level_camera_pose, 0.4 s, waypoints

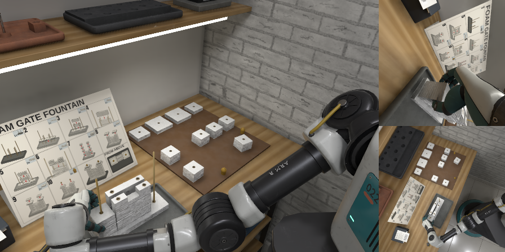R -213 680 530, 42 82 38, -68 1 73, 49, tips 16 14 124, 21 77 125, 4 77 126, -12 77 122, -27 73 109. Base. Camera 1575, 3 56 83, 100 -6 0
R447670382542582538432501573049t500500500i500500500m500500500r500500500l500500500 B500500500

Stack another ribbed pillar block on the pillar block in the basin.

R447670382542582538432500573056t500495500i500505500m500505500r500505500l500505500 B500499500
